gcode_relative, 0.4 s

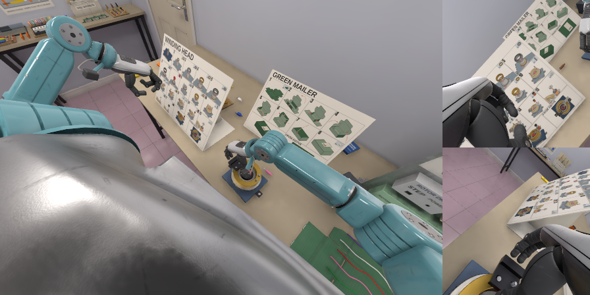R 334 164 106, -6 -7 -100, 21 97 -8, 56, tips 15 11 124, 24 81 125, 7 82 125. L 277 522 291, 0 0 -100, -95 31 0, 7, tips 18 -31 106, 18 -63 108, 6 -44 74. Base. Head 39 58. Camera 94 43 640, 41 33 -85, 63 -78 0

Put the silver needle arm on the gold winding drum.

T1 G91 G1 X7.0 Y-17.7 Z25.6 A0.0 B0.0 C-2.4 S57.5
T1 M100 (thumb) 0.0 3.4 0.1
T2 G91 G1 X4.8 Y-2.1 Z5.0 A0.1 B0.0 C-1.6 S7.9
